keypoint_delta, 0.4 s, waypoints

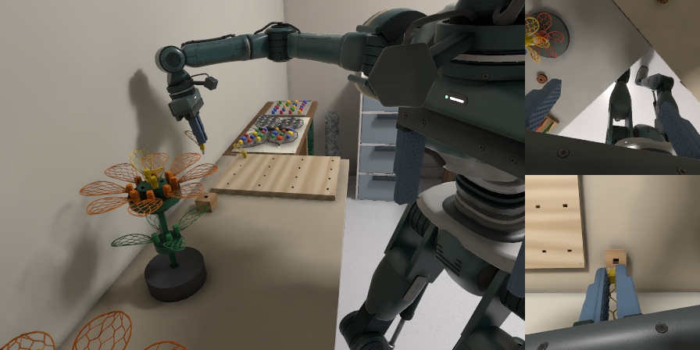R -190 312 838, 20 98 -1, -6 1 -100, 9. L 141 173 220, 0 100 0, -29 0 96, 110. Base. Camera 518, -4 46 89, 100 9 0

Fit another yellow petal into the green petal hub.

R470410378486500510503500521 L500500500 B500500500
